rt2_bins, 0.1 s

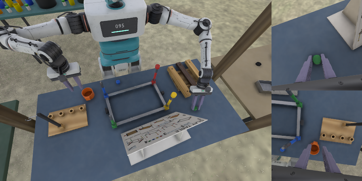R 373 -300 248, 0 0 -100, 4 -100 0, 38. L 581 425 27, 49 -11 -87, -22 -98 0, 29. Base. Camera 806 -91 854, -48 15 -86, 25 97 3

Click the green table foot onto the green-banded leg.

0 128 128 128 128 128 128 179 129 119 138 129 130 126 254 128 128 128
